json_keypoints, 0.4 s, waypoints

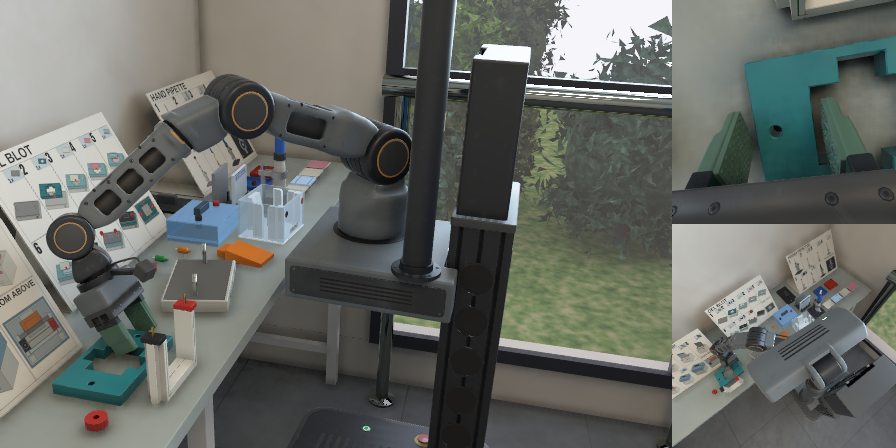R 353 428 24, -50 -3 -87, -5 100 0, 58. Base. Camera -199 1250 605, 24 -90 -37, -96 -27 4
{"arm": {"points": [412.3, 431.7, 128.1, 354.7, 389.3, 24.1, 350.5, 467.6, 24.1]}, "base": [0.0, 0.0, 0.000]}

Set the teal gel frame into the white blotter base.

{"arm": {"points": [412.6, 431.6, 126.2, 354.4, 400.0, 22.1, 351.4, 456.9, 22.1]}, "base": [0.1, 0.0, 0.000]}
